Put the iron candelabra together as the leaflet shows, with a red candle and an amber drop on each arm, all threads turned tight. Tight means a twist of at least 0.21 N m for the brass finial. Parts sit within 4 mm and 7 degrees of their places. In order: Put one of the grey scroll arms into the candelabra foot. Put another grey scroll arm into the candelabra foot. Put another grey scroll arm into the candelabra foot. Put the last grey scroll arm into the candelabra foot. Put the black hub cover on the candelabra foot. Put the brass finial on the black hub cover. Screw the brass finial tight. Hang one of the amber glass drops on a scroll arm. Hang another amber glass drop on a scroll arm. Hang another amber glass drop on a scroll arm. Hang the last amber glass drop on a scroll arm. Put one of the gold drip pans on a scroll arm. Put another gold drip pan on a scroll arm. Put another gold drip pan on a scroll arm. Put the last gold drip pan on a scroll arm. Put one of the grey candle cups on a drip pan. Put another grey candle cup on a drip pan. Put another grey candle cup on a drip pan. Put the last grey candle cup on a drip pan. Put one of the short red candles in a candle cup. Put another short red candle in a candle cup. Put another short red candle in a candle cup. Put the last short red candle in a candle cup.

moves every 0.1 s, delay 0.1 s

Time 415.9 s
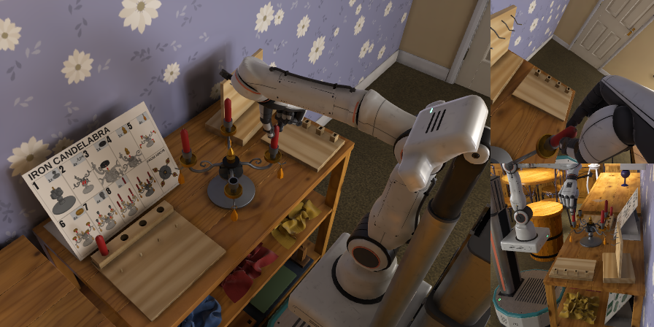C547 R526725493499600500571500571006t522547677i522585678m509564589r485560579l469560572e592657406

hold
Rt501509497i501491497
Rt500503499i500497499
Rt500499500i500501500
Rt500499500i500501500
Rt500498500i500502500
Rt500498500
Rt500495500i499505500m500499502r500499502l500499502
Rt500492500i499509500m500501505r501496504l500500504
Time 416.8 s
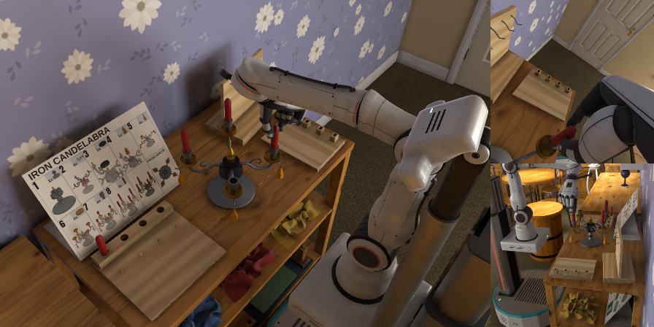C547 R526725493499600500571500571010t521545677i522588678m509564589r485560579l469560572e592657406

Rm500500507r500498508l500498505
Ri500504500m500496508r500499506l502497508
Rm499498509r500500504l501497506
Rm499499507r500500503l501498504
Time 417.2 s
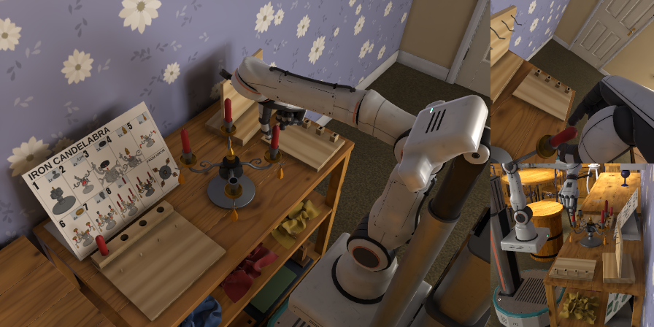C547 R526725493499600500571500571021t521537677i521596678m510562597r486557587l469557579e592657406

R501498500m500500503r500500503l500500503
R501489500m500500503r500500503l501500502
R500479500m500501502r500500503
R498475499500499500500r500500503l501500501
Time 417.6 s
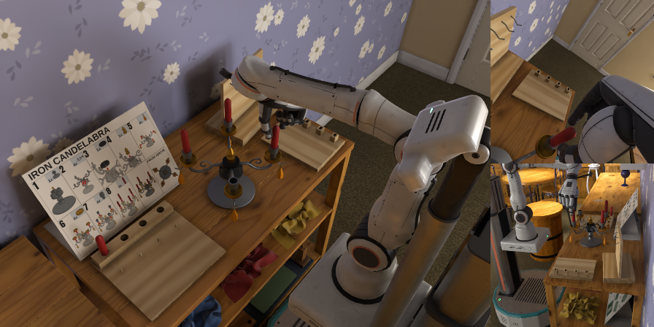C547 R526723493499600500571500571021t521537677i522597678m509561604r486557591l469556584e592657406

R494477496500498500500
R481482489500494500500
R467488481499489500500
R455495474499484499500
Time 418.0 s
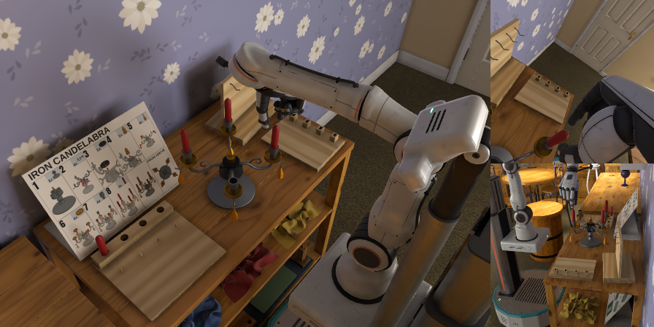C547 R522713490499600500567500574021t521537677i522597678m509562605r486557594l470556585e591656407

R450500471500482500500
R446504469500482501500
R445506468499481501500
R446508469499481501500
